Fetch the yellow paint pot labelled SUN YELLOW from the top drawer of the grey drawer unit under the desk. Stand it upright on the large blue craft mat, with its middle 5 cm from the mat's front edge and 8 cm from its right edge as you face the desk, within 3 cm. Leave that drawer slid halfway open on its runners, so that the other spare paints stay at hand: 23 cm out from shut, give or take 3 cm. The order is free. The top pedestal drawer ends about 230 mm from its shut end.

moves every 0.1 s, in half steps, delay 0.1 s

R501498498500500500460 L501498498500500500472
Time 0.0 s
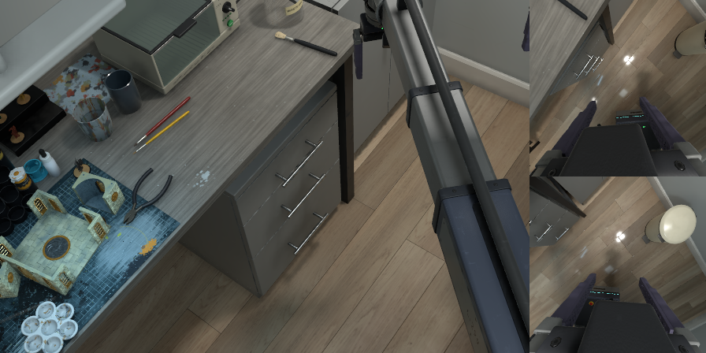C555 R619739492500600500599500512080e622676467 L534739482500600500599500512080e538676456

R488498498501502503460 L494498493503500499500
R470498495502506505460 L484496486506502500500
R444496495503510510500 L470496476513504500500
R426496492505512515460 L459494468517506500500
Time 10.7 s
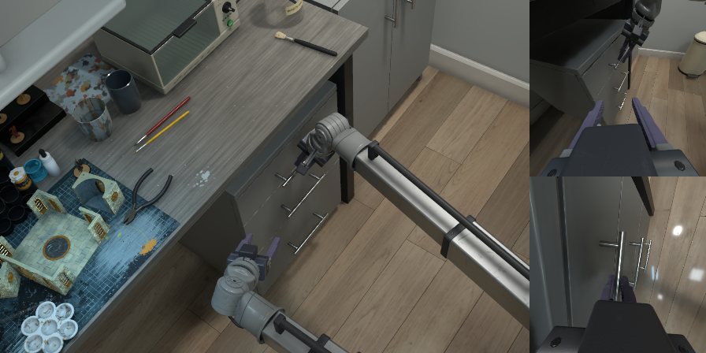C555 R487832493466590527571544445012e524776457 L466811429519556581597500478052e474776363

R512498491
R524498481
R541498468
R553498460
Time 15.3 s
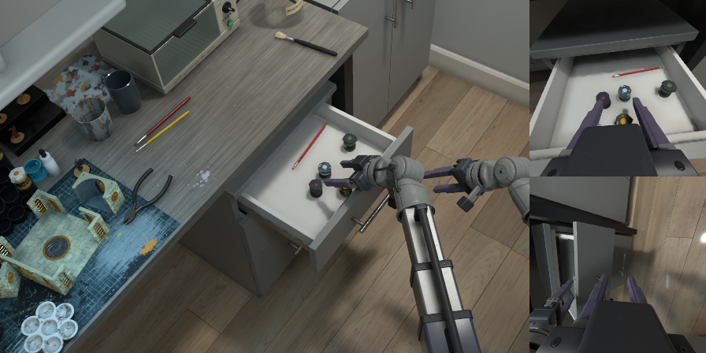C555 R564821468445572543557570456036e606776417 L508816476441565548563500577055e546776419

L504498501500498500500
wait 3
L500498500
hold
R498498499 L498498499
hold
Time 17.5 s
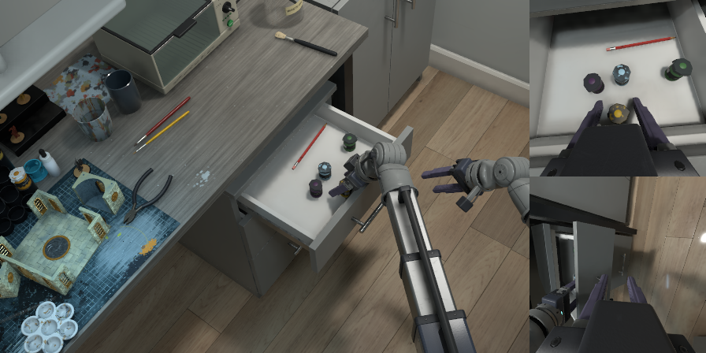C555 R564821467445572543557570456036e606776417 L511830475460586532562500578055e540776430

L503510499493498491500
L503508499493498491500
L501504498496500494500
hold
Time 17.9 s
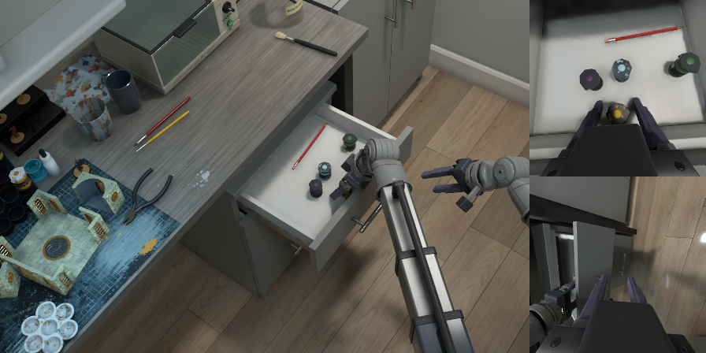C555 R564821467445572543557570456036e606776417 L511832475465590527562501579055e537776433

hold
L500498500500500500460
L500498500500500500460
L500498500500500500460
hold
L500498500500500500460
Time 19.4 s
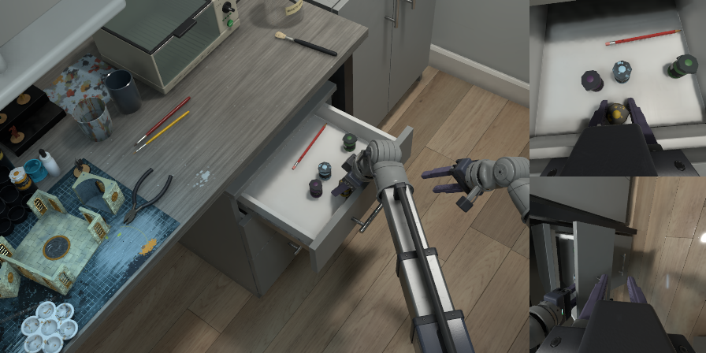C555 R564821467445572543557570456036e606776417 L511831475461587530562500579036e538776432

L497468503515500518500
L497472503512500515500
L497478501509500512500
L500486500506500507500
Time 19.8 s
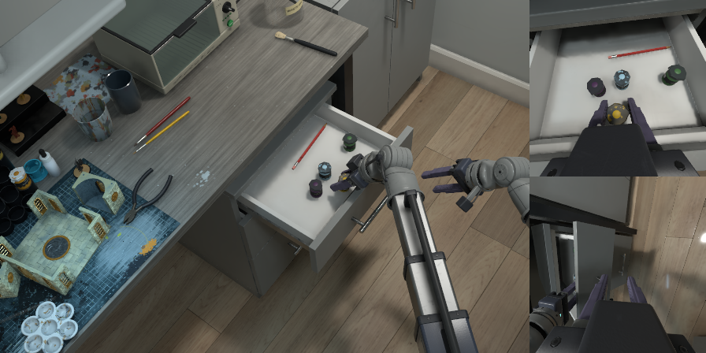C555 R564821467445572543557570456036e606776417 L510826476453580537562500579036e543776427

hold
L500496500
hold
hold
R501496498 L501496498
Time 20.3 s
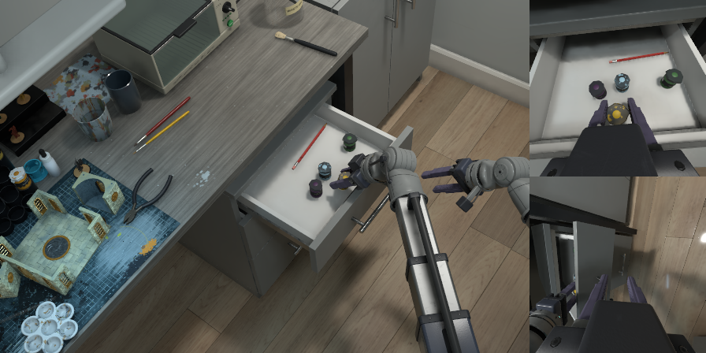C555 R564821467445572543557570456036e606776417 L510824476449576540562500579036e544776426

R501490498e500492500 L501490498e502492501
R500480500e500482500 L500478500e502482501
R500468500e499470502 L500468500e501470503
R500460500e500462500 L500460500e501462503
R501452498e501456498 L501450498e503456499
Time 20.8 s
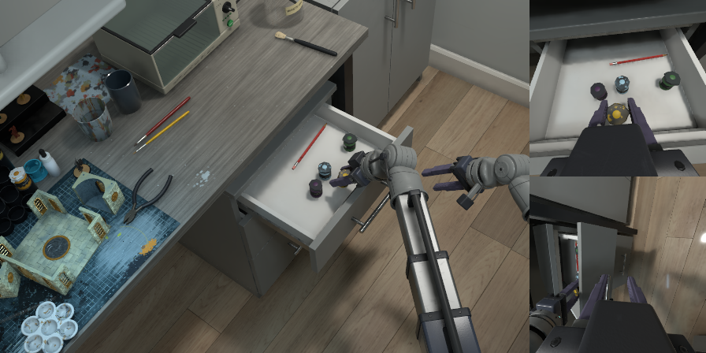C555 R564818467445572543557570456036e606773417 L510821476449576540562500579036e544773426

R500442500e503452497 L501442498e505452498
R500438500e504452495 L500436500e506452496
R500440500e503452497 L500440500e505452498
R501442498e503452497 L500440500e503452499
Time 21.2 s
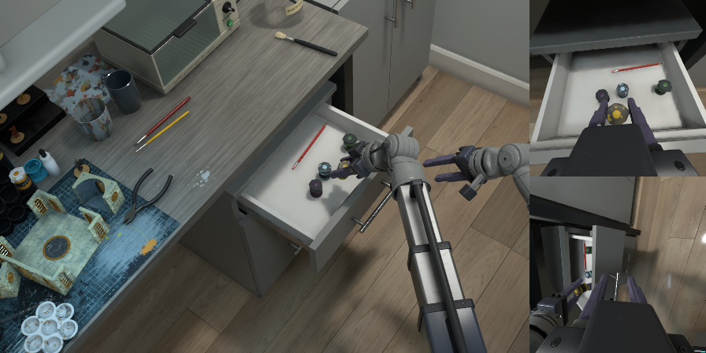C555 R564808467445571544556570457036e606763416 L510811476449576540562500579036e544763426

R501442498e503452499 L501440498e503452499
R500442500e501452498 L500442500e503452499
R500444500e500452500 L500444500497500497500e502452501
R500444500e500452500 L500444500e502452501
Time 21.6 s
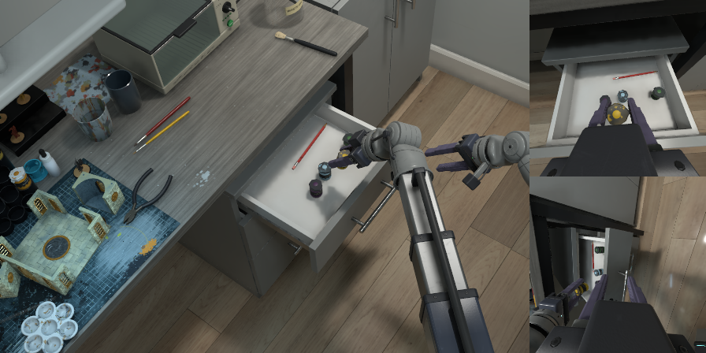C555 R564797467444570544556571457036e606753416 L510800476448575541562500579036e545753425

R501444498e500452500 L501444498e503452499
R500444500e500452500 L501442498e503452499
R500444500e500452500 L500442500e502452501
R500444500e500452500 L500444500e502452501
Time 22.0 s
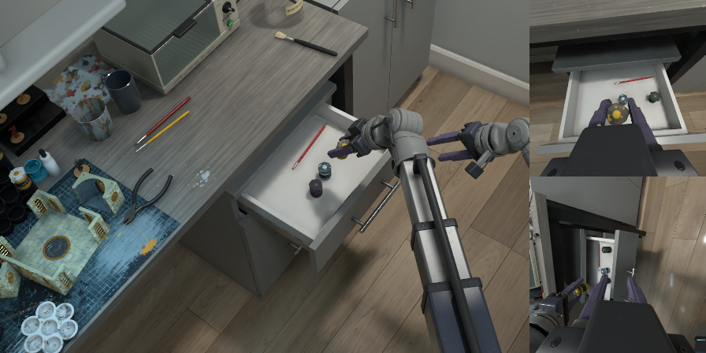C555 R564787467444571544556571457036e606743416 L510791476448575540562500579036e545743425

R501442498e501452498 L500442500e502452501
R501444498e501452498 L501442498e503452499
R501442498e501452498 L500442500e503452499
R500442500e500452500 L500442500e502452501
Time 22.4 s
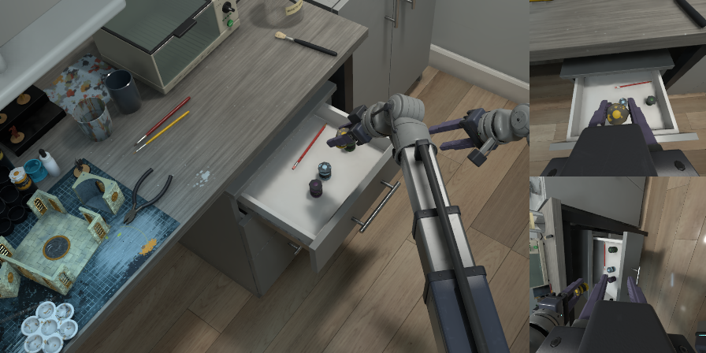C555 R564777467444570544556571457036e606733416 L510780476448575541562500579036e545733425

R500444500e500452500 L500442500e500452500
R500444500e500452500 L501444498e501452498
R500444500e500452500 L501442498e503452499
R501444498e500452500 L501442498e502452501
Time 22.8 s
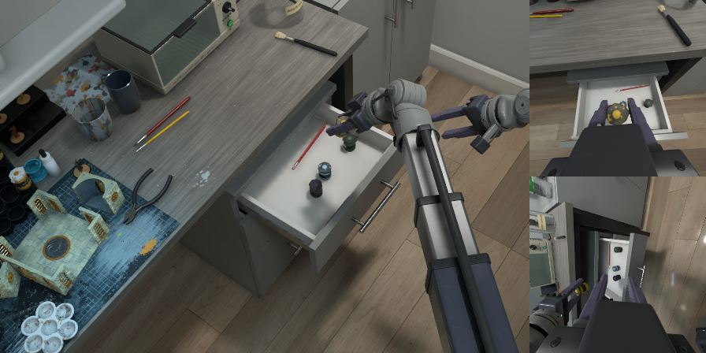C555 R564768467444571544556571457036e606723416 L510770476448575541562500579036e545723425

R501448498e500452500 L500448500e499452502
R501456498e497452503 L500456500e496452505
R500466500e496462505 L500466500e496462505
R500478500e497478503 L500478500e499478502
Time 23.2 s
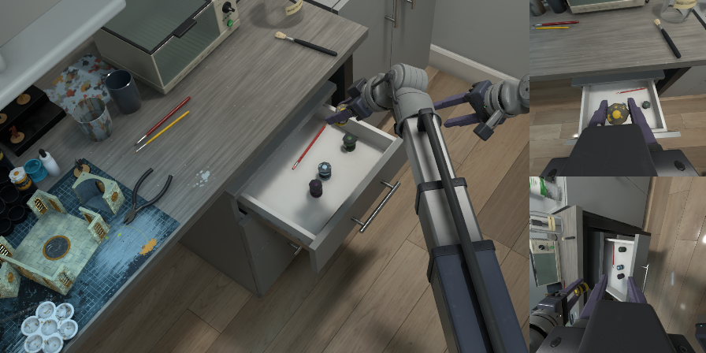C555 R564758467445571543557570456036e606713416 L510761476449576540562500579036e544713426

hold
L501496498
hold
hold
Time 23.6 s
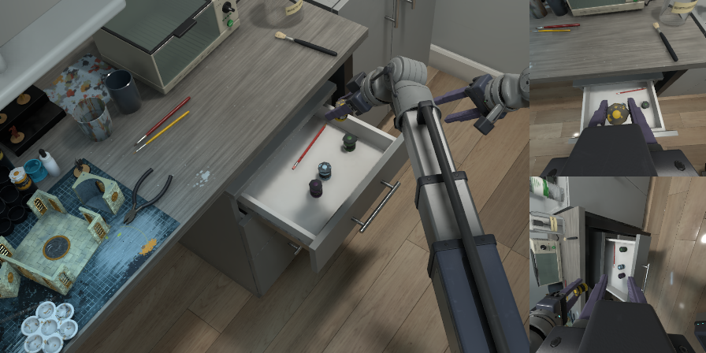C555 R564756467445572543557570456036e606710417 L510759476449576540562500579036e544710426

hold
L486498491
L469498480
L448498468498500499500
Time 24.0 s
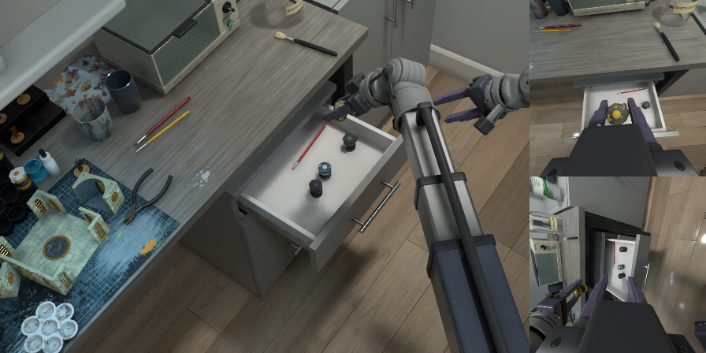C555 R564756467445572543557570456036e606710417 L508759475449576540562500579036e544710426

L432500458
L420500452499500497500
L410500444
L406500442499500497500
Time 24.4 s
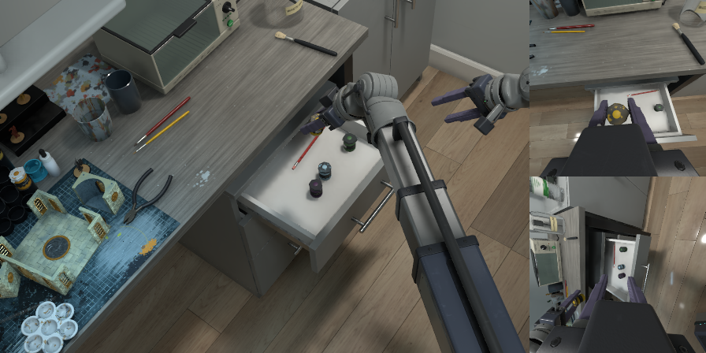C555 R564756467445572543557570456036e606710417 L494759467450577539562500579036e533710419

L406500442
L406500442498500499500
L404500442
L406500442498500499500
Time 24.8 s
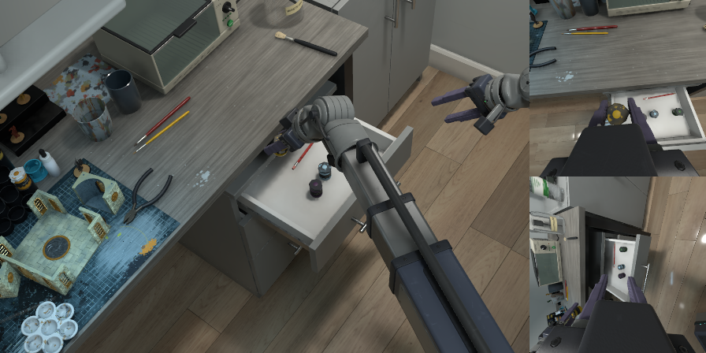C555 R564756467445572543557570456036e606710417 L475760455451578539562500578036e517710409

L406500442499500497500
L406500442
L406500442498498499500
L408500443498498499500
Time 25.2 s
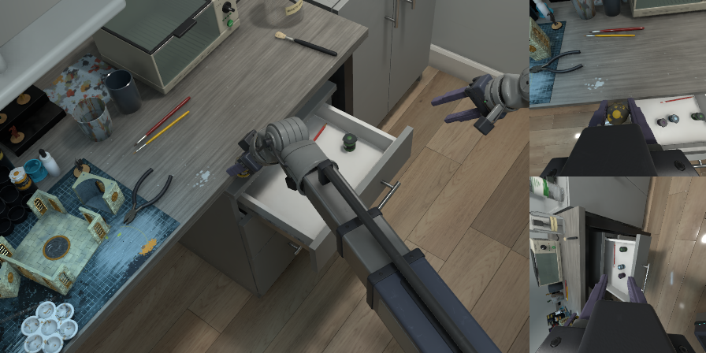C555 R564756467445572543557570456036e606710417 L456760443452579538562500578036e500710399

L406500442498500499500
L406500442498500499500
L406500442498500499500
L406500442499500497500
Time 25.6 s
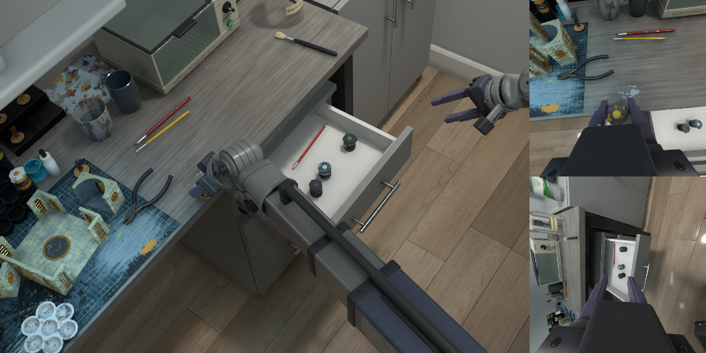C555 R564756467445572543557570456036e606710417 L437761432453580537562500579036e484710390

L408500443
L408500443498498499500
L411500446498498499500
L420500452498500499500
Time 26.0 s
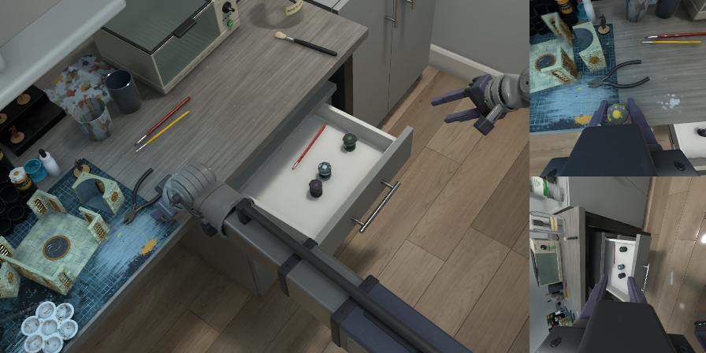C555 R564756467445572543557570456036e606710417 L418761421454581536562500579036e468710382

L434498459498500499500
L445498465
L457500472498500499500
L475506482496500494500
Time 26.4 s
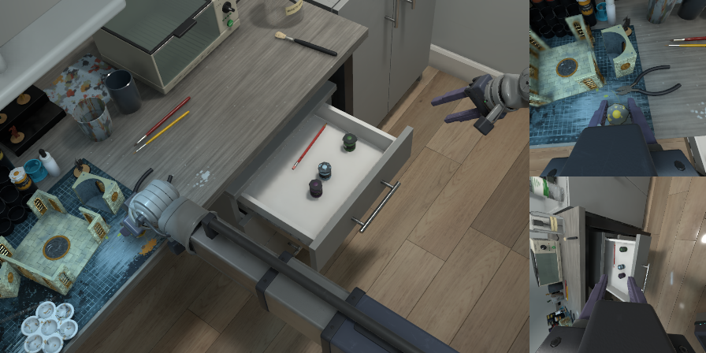C555 R564756467445572543557570456036e606710417 L405762413454582536562500579036e455710376

L493510491493500491500
L503514497490500488500
L505514498490500488500
L504514499490500488500
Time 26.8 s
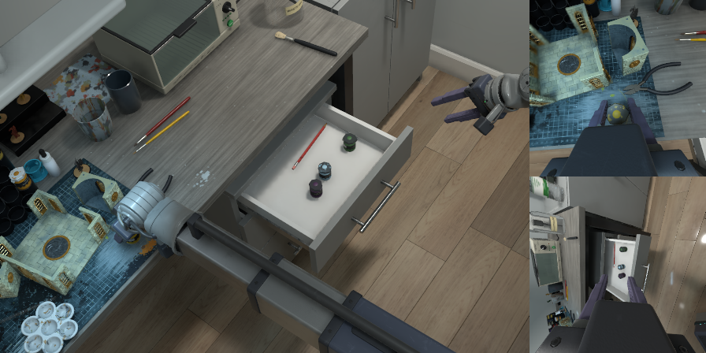C555 R564756467445572543557570456036e606710417 L403765411460586531562500578036e449710376

L505512498491500488500
L503506499495500492500
hold
hold
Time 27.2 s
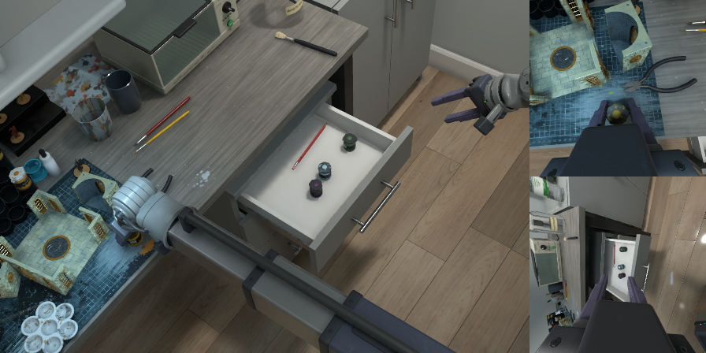C555 R564755467445572543557570456036e606710417 L403767411466590527562500578036e445710379

hold
L501498498500500500518
hold
hold
hold
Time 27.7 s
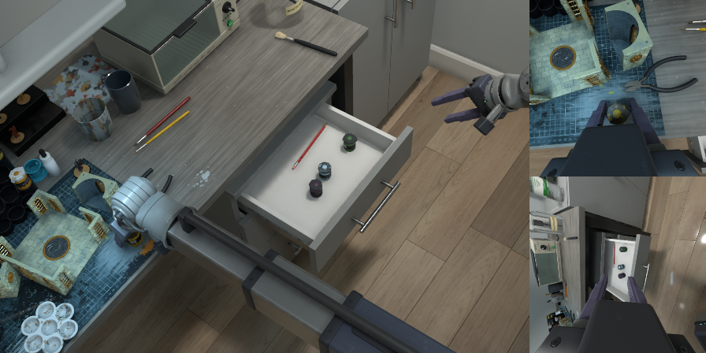C555 R564756467445572543557570456036e606710417 L403767411466590527562500578046e445710379

L502496501
hold
L502494501501500503500
L503488499504500506500
L505482498509500512500
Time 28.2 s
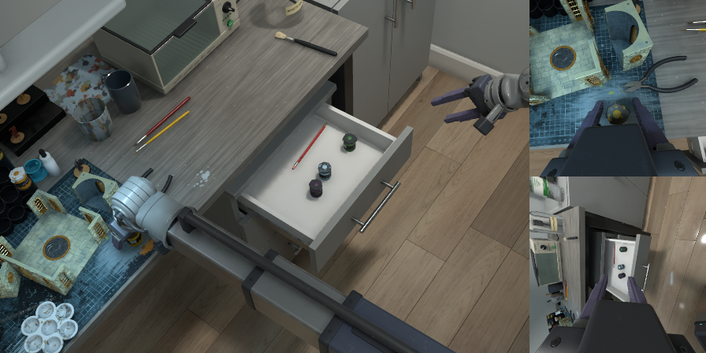C555 R564756467445572543557570456036e606710417 L403767411465590527562500578054e445710379

L506474496513500516500
L508466495516500521500
L509458493519500524500
L523454485519500524516
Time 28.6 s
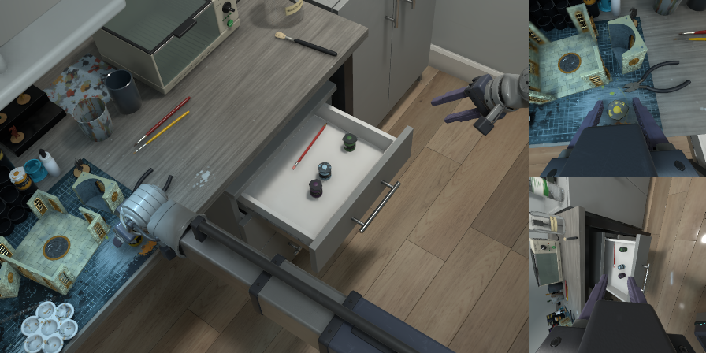C555 R564756467445572543557570456036e606710417 L404764410458585533562500578054e452710374

L539452469519500524500
L553454460518500521500
L556462457515500518500
L548470462510500512500
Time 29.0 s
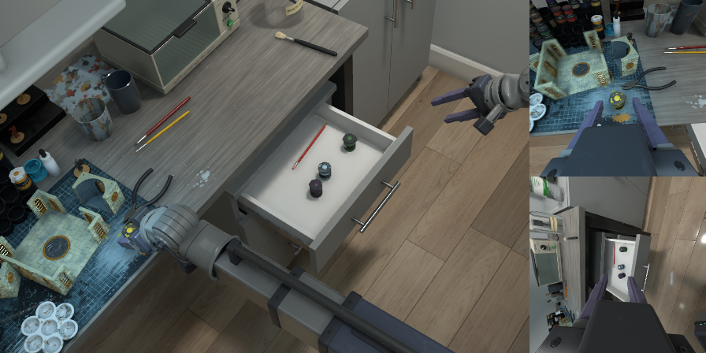C555 R564756467445572543557570456036e606710417 L411755405444570544562500578055e466710362

L539478469507500509500
L524484481504500506500
L512490491
hold
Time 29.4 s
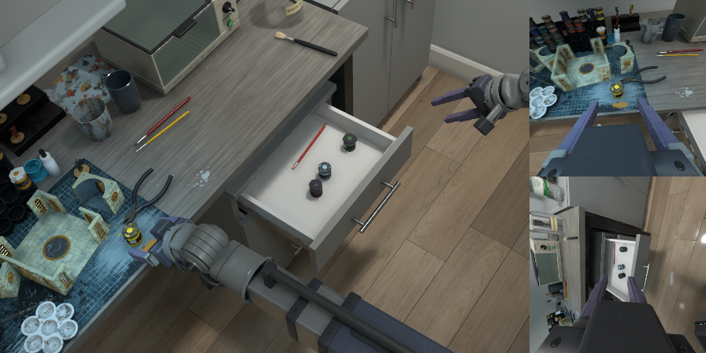C555 R564755467445572543557570456036e606710417 L419750398439563548562500578070e477710354

hold
hold
hold
hold
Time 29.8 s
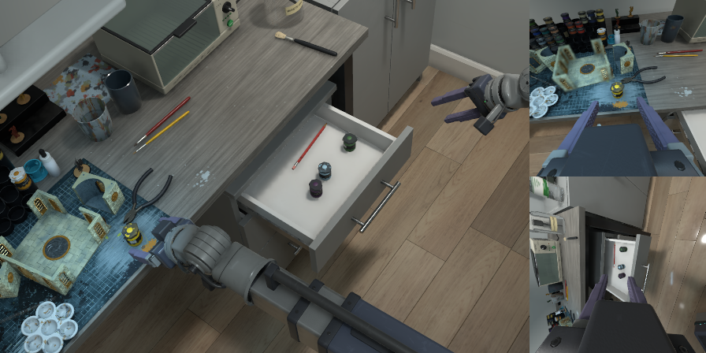C555 R564756467445572543557570456036e606710417 L419750398439563548562500578070e478710354

hold
hold
hold
hold
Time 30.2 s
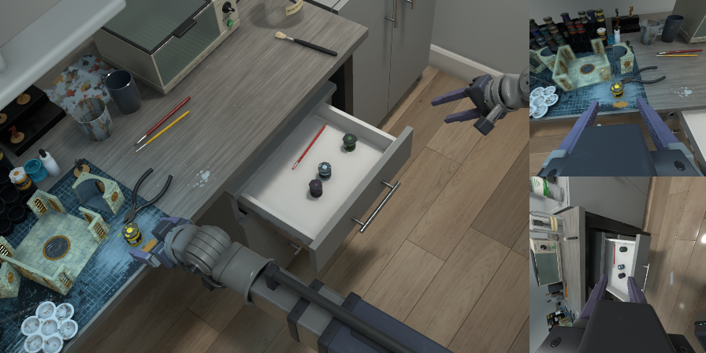C555 R564756467445572543557570456036e606710417 L419750398439563548562500578070e478710354

done
